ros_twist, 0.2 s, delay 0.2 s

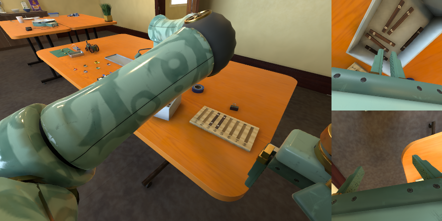R 438 -2 887, 0 -1 -100, 0 100 -1, 110. L 583 465 836, 0 0 -100, 68 73 1, 16. Camera 240 64 1147, 52 58 -63, 75 -66 0

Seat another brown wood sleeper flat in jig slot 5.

right_twist: {linear: {x: 0.000, y: 0.000, z: 0.000}, angular: {x: 0.00, y: 0.00, z: 0.00}}
right_gripper: {position: 0.110}
left_twist: {linear: {x: -0.019, y: -0.046, z: -0.001}, angular: {x: -0.02, y: 0.02, z: -0.79}}
left_gripper: {position: 0.016}
